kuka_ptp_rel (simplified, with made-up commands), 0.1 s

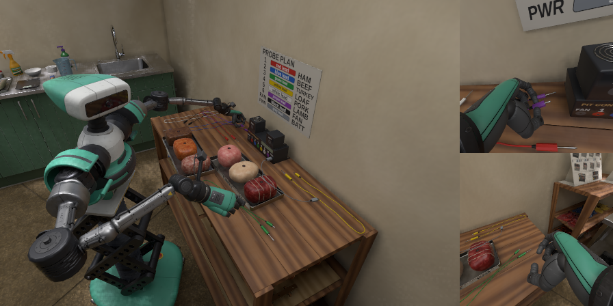R joints 107 75 -90 117 75 -54 82, 537 -213 240, 18 56 -81, 94 -35 -3, 11, tips 18 28 106, 18 66 107, 6 44 74, -10 40 66, -21 39 60. L joints 66 76 -69 65 73 -36 56, 581 623 56, 35 -24 -91, -61 -79 -3, 0, tips 18 -35 106, 21 -56 108, 7 -44 66, -9 -40 58, -21 -40 53. Torso joints 264. Base. Camera 556 -873 905, -3 82 -57, 100 3 0

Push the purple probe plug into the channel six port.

R: PTP_REL {A1 0.01, A2 0.05, A3 0.01, A4 0.05, A5 0.01, A6 0.00, A7 0.00}
L: PTP_REL {A1 0.74, A2 0.58, A3 0.33, A4 2.86, A5 -3.75, A6 -3.52, A7 7.18}
L: GRIP(0.6)
L: SET_thumb({thumb_x 0.2, thumb_y -2.8, thumb_z -1.9})
L: SET_index({index_x 0.3, index_y 2.0, index_z -1.9})
